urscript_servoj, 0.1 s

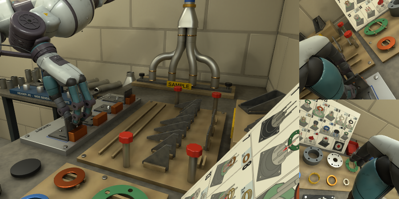R joints 136 34 -72 101 71 -97 63, 774 -60 322, 0 0 -100, 100 -1 0, 119, tips 21 -14 152, 30 130 154, 6 130 155. L joints -16 124 44 134 50 -73 105, 664 262 64, 14 6 -99, -93 -34 -15, 11, tips 21 -42 153, 29 -73 154, 5 -73 155. Torso joints 324. Base. Camera 1164 31 295, -66 68 -33, 71 70 2
servoj([2.3811, 0.5971, -1.2561, 1.7546, 1.2318, -1.6968, 1.0911]) # right
rq_move(0) # right
set_thumb([0.021, -0.014, 0.152]) # right
set_index([0.030, 0.130, 0.154]) # right
set_middle([0.006, 0.130, 0.155]) # right
servoj([-0.2877, 2.1664, 0.7661, 2.3341, 0.8658, -1.2785, 1.8278]) # left
rq_move(232) # left
set_thumb([0.021, -0.042, 0.153]) # left
set_index([0.029, -0.073, 0.154]) # left
set_middle([0.005, -0.073, 0.155]) # left
set_torso([0.324])
set_base([0.000, 0.000, 0.0000])

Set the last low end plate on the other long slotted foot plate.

servoj([-0.2857, 2.1662, 0.7666, 2.3342, 0.8678, -1.2788, 1.8262]) # left
rq_move(223) # left
set_thumb([0.021, -0.039, 0.153]) # left
set_index([0.029, -0.076, 0.154]) # left
set_middle([0.005, -0.075, 0.155]) # left
